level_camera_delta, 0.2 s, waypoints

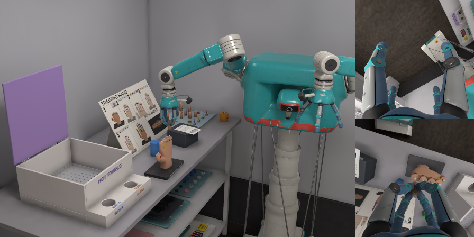R -34 718 1812, 2 100 0, -83 1 -56, 10, tips 0 -11 123, 12 0 123, 0 12 123, -12 0 123. L 494 572 1452, 0 100 0, -93 0 36, 126, tips 0 73 123, 73 0 123, 0 -73 123, -73 0 123. Base. Camera 921, 0 36 93, 100 0 0

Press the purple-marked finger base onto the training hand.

R499510500500489499490t500516490i477500485m500476484r523500484 L500499500500500500500 B500500500
